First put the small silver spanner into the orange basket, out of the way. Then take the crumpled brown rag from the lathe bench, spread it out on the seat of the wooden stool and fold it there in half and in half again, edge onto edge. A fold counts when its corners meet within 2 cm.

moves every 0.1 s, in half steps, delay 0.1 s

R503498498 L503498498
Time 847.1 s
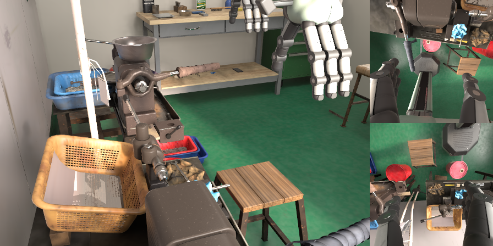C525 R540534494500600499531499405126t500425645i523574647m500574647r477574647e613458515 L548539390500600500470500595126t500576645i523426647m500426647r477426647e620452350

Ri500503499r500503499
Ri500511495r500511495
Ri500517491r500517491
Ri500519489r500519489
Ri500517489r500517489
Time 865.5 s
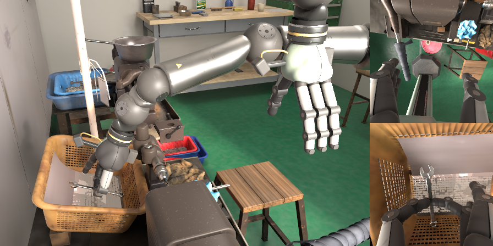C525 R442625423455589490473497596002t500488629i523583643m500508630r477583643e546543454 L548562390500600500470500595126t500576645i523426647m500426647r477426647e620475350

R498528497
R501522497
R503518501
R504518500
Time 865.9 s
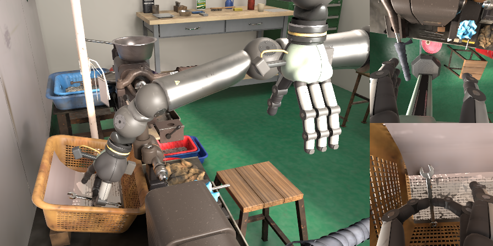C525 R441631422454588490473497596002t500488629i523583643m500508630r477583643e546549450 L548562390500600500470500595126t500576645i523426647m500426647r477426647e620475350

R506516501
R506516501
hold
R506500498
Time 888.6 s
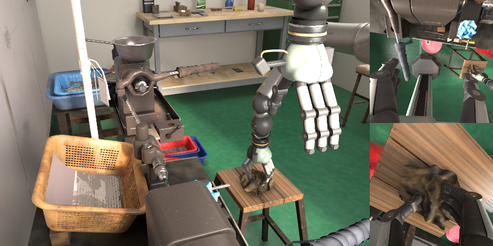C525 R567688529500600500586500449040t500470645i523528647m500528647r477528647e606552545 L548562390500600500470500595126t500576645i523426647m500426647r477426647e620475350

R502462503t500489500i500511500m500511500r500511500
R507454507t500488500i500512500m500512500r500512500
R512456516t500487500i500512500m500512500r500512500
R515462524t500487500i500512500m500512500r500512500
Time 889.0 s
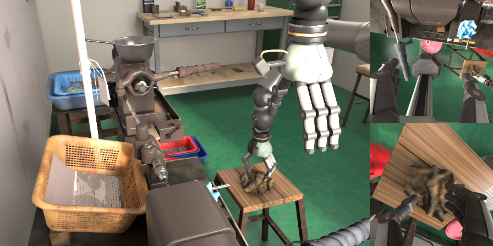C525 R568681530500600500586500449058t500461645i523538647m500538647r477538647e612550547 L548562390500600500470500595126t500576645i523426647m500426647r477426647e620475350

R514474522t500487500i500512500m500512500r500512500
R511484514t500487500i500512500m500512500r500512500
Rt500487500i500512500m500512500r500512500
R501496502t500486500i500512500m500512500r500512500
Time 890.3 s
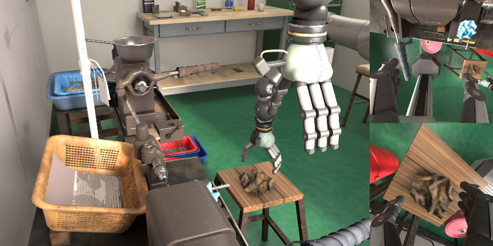C525 R571675535500600500586500449115t500433645i523566646m500566646r477565646e620547548 L548562390500600500470500595126t500576645i523426647m500426647r477426647e620475350

R497516488500494500500t500506500i500494500m500494500r500494500
R494520487500492500500i500494500
R495520484500492500500i500494500m500494500r500494500
R496520486500492500500t500502500
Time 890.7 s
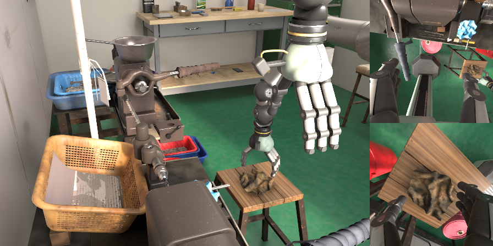C525 R569680532500600500588499453104t500438645i523560646m500560646r477559646e614549547 L548562390500600500470500595126t500576645i523426647m500426647r477426647e620475350

R497520488500492500500
R498522489500494500500t500502500
R498524494t500500501i500498500m500498500r500498500
R498524497500498500500t500505501i500495501m500496501r500496501
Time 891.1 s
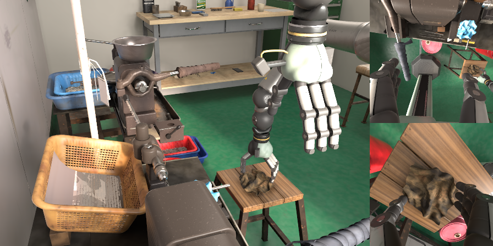C525 R568684530501600500590499457100t500439645i523558646m500558646r477557646e610550546 L548562390500600500470500595126t500576645i523426647m500426647r477426647e620475350

R501524497t500502499i500500501m500499500r500500501
R502520499t500502499r500501500
R502514499i500502500m500502500
Rm500501500
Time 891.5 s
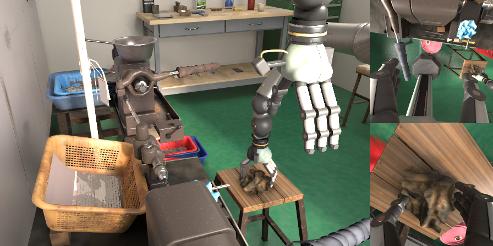C525 R568690530501600500591499458097t500442645i523557647m500556647r477556647e604552544 L548562390500600500470500595126t500576645i523426647m500426647r477426647e620475350

hold
R502502499
Rt500500501
Rt500498501i500501500m500501500r500502500
Rt500494501i500505500m500506500r500506500
R503500501t500490500i500508500m500510500r500511500
R503500501t500488499i500511499m500514499r500515499
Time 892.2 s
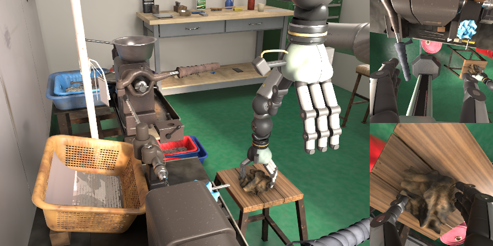C525 R568690530500600500591499458101t500440645i523558647m500558647r477558646e604552544 L549562390500600500470500595126t500576645i523426647m500426647r477426647e620475350

Rt500487499i500509500m500513499r500514499
Rt500487497i500509499m500509499r500516497
Rt500492498i500512497m500509498r500516494
Rt500492496i500512495m500509496r500513494
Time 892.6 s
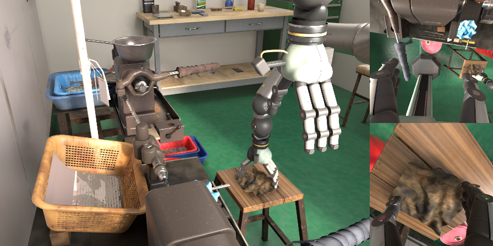C525 R568690530501600500591499458126t500424644i523572646m500575645r477580644e604552544 L548562390500600500470500595126t500576645i523426647m500426647r477426647e620475350

R502500499t500489493i500513493m500510494r500506495
Rt500487492i500512492m500511492r500505495
R502500499t500486491i500512492m500512492r500506494
R502500499t500486490i500513491m500513491r500510492
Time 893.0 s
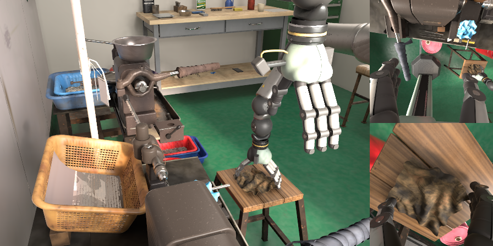C525 R568690530501600500591499458126t500415639i523584640m500584640r477588639e604553544 L548562390500600500470500595126t500576645i523426647m500426647r477426647e620475350

R502500499t500487489i500514491m500513491r500512491
R502500499t500490491i500511493m500510493r500510493
R502502499
hold
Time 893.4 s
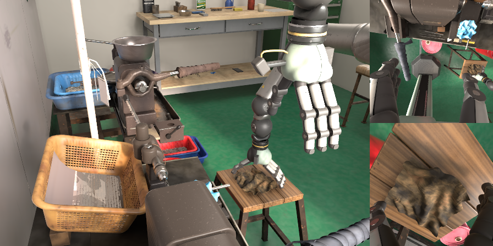C525 R568691530501600500591499458126t500400627i523600630m500599631r477600630e603553544 L548562390500600500470500595126t500576645i523426647m500426647r477426647e620475350

R502500499m500503498
R502500499
R502502499
hold
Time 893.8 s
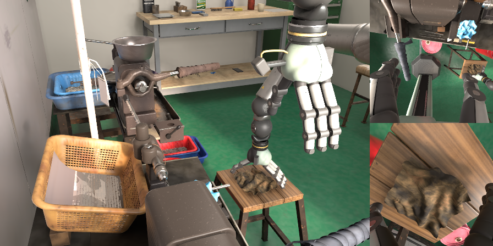C525 R568692530501600500591499458126t500398625i523602629m500602628r477602629e603553544 L548562390500600500470500595126t500576645i523426647m500426647r477426647e620475350

R502500499
R502500499
R502502499
R502504499
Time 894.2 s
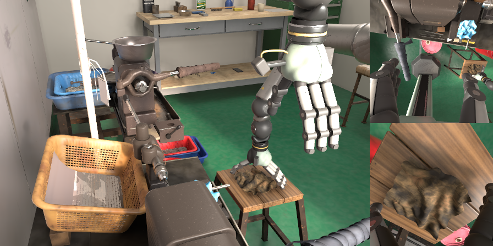C525 R568692530501600500591499458126t500398625i523602629m500603628r477602629e602554544 L548562390500600500470500595126t500576645i523426647m500426647r477426647e620475350

R502506499
R500508500
R500510500
R502510499
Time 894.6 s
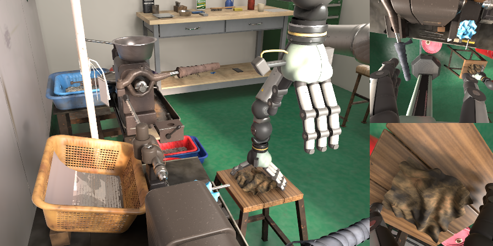C525 R568694530501600499591499458126t500398625i523602629m500603628r477602629e600555543 L548562390500600500470500595126t500576645i523426647m500426647r477426647e620475350

R504510500
R503510501
hold
hold
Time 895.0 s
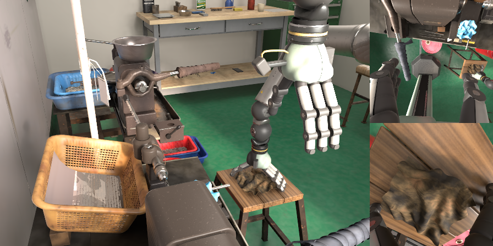C525 R568695530501600499591499458126t500397625i523602628m500603628r477602629e599555542 L549561390500600500470500595126t500576645i523426647m500426647r477426647e620475350

R504506500m500499501
R504504500
hold
Rm500498501
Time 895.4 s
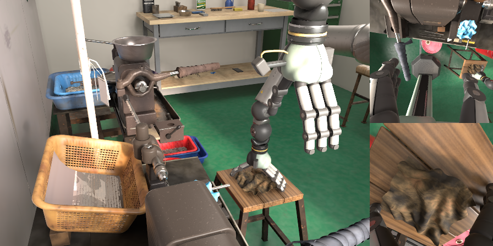C525 R568695530501600499591499458126t500397625i523603628m500603628r477602629e600555542 L548562390500600500470500595126t500576645i523426647m500426647r477426647e620475350

hold
R503504501
Rr500501499
R502496499500500500500t500502502i500498501m500497501r500498501
R502486499501500502500t500505505i500494504m500494504r500494504
R502474499t500509508i500491505m500492505r500491505
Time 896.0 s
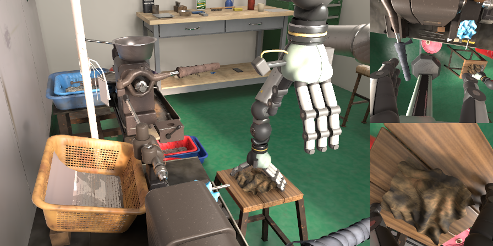C525 R568694530501600499591499458126t500398626i523599631m500597632r477599631e601554543 L548562390500600500470500595126t500576645i523426647m500426647r477426647e620475350

R502454499t500511510i500489507m500491506r500489507
R503440498500504500500t500512510i500488508m500489508r500488508
R503444498500514500500t500512509i500488508m500489507r500488508
R503456498500522500500t500513508i500489507m500490506r500489507
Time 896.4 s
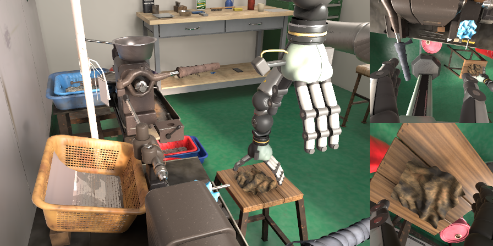C525 R568685530501600499589499455126t500408635i523588638m500588638r477588638e607551545 L549561390500600500470500595126t500576645i523426647m500426647r477426647e620475350

R503470498500530500500t500513508i500489507m500490506r500489507
R505482497500536500500t500512507i500489506m500489506r500489506
R505490497500536500500t500510505i500490504m500489504r500490504
R506494494502536499500t500508503i500496502m500495503r500496502
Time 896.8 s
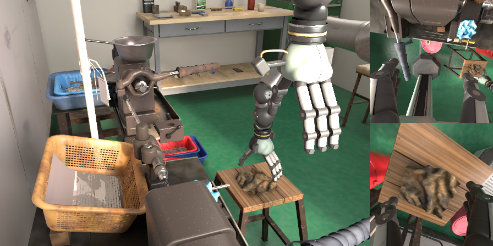C525 R569679529500600499574499433126t500423644i523574646m500574646r477574646e613548547 L548562390500600500470500595126t500576645i523426647m500426647r477426647e620475350

R506494494502536499500t500500501i500496501m500497501r500497501
R505494497500536500500t500499500i500498500m500498500
R505494497501536502500t500501500r500498500
R505494497501538502500t500504502i500498501m500498501r500498501
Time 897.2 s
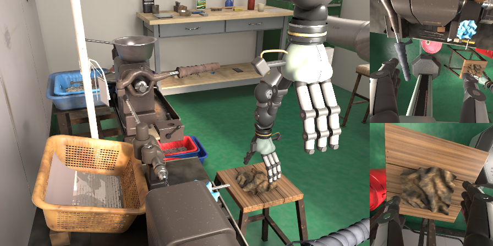C525 R570678528501600500556500417126t500424645i523570647m500571647r477571647e614548547 L548562390500600500470500595126t500576645i523426647m500426647r477426647e620475350

R505494497500536500500t500515505i500492502m500493502r500492502
R505494497500536500500t500502500i500501500m500501500r500500499
R504494495500536500500t500505501i500498500m500498500r500498500
R505494497500536500500t500509502i500496501m500495501r500497501
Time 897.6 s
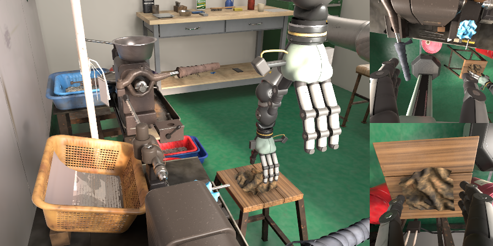C525 R571677528500600500530500405118t500432648i523567648m500568648r477567648e615547548 L548562390500600500470500595126t500576645i523426647m500426647r477426647e620475350

R507494496500536500500t500496498i500502499m500502499r500502499
R506494494500534500500i500504499r500503499
R504494495500536500500
R505494497500536500500
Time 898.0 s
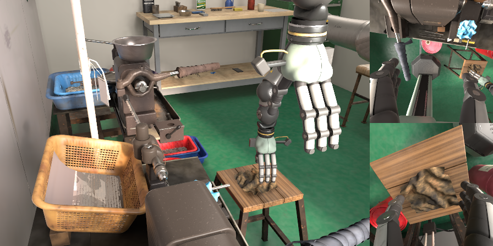C525 R571676527500600500499500400122t500430646i523569647m500569647r477569647e616547548 L548562390500600500470500595126t500576645i523426647m500426647r477426647e620475350

R505494497500536500500
R505494497501534502500
R505494497501532502500
R505494497500528500500
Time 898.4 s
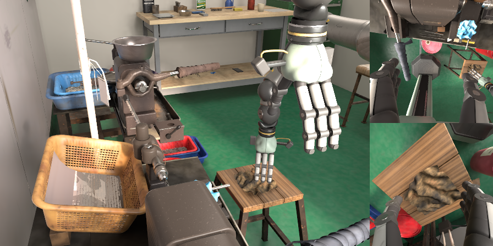C525 R572675526500600501473500404124t500428645i523570647m500570647r477570647e617547548 L548562390500600500470500595126t500576645i523426647m500426647r477426647e620475350

R503496498500520500500
R503498498500512500500
R503498498500506500500
hold
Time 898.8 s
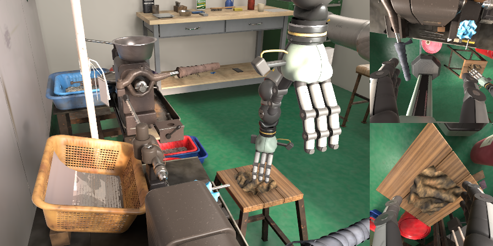C525 R573675526500600500463500407124t500428645i523570647m500570647r477570647e618547548 L548562390500600500470500595126t500576645i523426647m500426647r477426647e620475350

hold
R495506503500498500500
R488516508498496501500
R480526510498492501500
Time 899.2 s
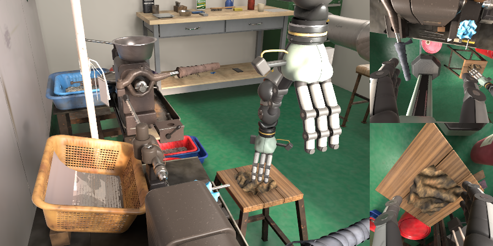C525 R572676527500600500463500407124t500428645i523570647m500570647r477570647e617547548 L549562390500600500470500595126t500576645i523426647m500426647r477426647e620475350

R475534513498490501500
R483534511
R491532508500496500500
R495528503
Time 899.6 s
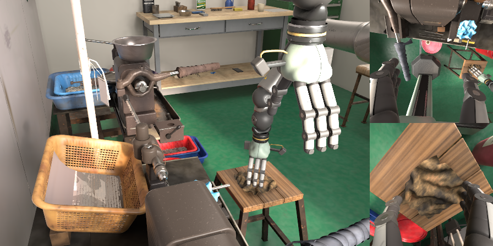C525 R567684529500600499468499405124t500428645i523570647m500570647r477570647e610550546 L548562390500600500470500595126t500576645i523426647m500426647r477426647e620475350

R500526500
R502520499
R502512499
R502504499
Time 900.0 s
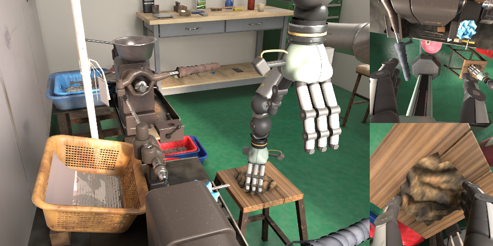C525 R567690530500600499469499405125t500428645i523570647m500570647r477570647e604552544 L548562390500600500470500595126t500576645i523426647m500426647r477426647e620475350

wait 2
Rt500501500
Rt500499500i500502500m500502500r500503500
Rt500495499i500506499m500506499r500506499
R503502501t500491496i500509497m500509497r500509497
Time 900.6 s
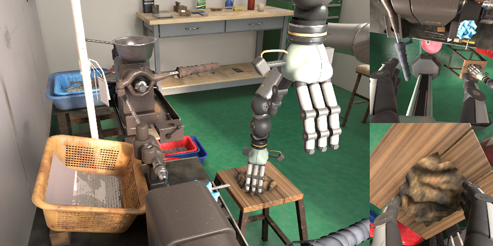C525 R566690529500600500469500405126t500427645i523571647m500571647r477571647e604553544 L548562390500600500470500595126t500576645i523426647m500426647r477426647e620475350

Rt500487493i500510495m500510495r500510495
Rt500485490i500511493m500511493r500511493
Rt500484489i500512492m500512492r500512492
Rt500488491i500512491m500512491r500512491
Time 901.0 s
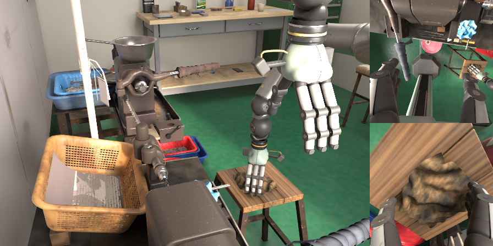C525 R567690530500600499469499405126t500413638i523583641m500583641r477583641e603553544 L548562390500600500470500595126t500576645i523426647m500426647r477426647e620475350

Rt500490492i500513492m500513492r500513492
R501500497t500491492i500513492m500513492r500513492
Rt500492493i500510494m500511494r500510494
R502502499i500505496m500506496
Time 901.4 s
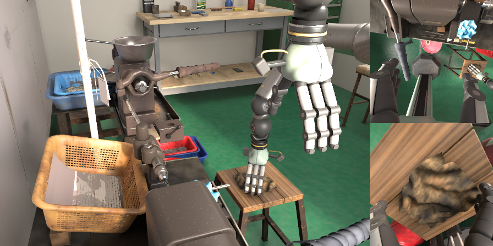C525 R567691530500600499469499405126t500403630i523597633m500596633r477597633e603553544 L548562390500600500470500595126t500576645i523426647m500426647r477426647e620475350

Rr500502498
R502500499
R502504499
R502508499
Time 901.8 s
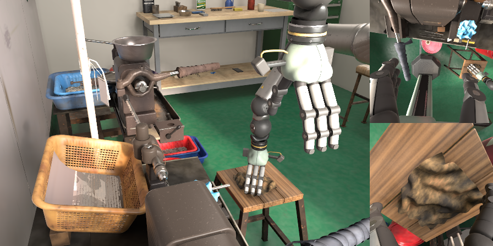C525 R567691529500600499469499405126t500398625i523602629m500602629r477602629e603553544 L548562390500600500470500595126t500576645i523426647m500426647r477426647e620475350

R502510499
R502510499
R502510499
R503510501
